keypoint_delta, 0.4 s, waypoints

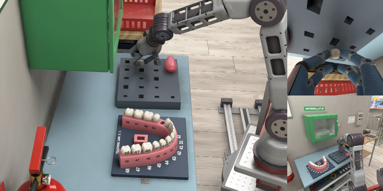R 14 1019 1595, -30 83 48, -89 -6 -46, 18, tips 18 -16 147, 18 18 147, -18 12 145, -18 -13 145. Base. Camera 1100, 2 60 80, 100 -3 0

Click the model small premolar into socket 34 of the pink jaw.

R519475476538536416558537444t500505499i500493497m500500500r500500500 B499500500
